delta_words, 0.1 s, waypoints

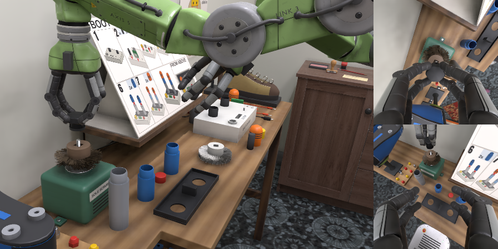R 26 228 727, -62 78 -6, -10 0 100, 64, tips 18 -40 147, 18 40 147, -18 40 147, -18 -40 147. L -204 270 682, -1 100 0, 100 1 -1, 14, tips 19 14 146, 18 -16 146, -18 -16 146, -18 15 146. Base. Camera 492, 3 38 93, 100 -7 0

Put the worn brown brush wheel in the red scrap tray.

R left 10 down 1 near 2 tipaway 0 open 1t500500500i500500500m500500500r500500500 L right 10 up 24 near 29 cw 2 tipleft 5 close 14t498485493i501522490m501523489r501476489 B500500500
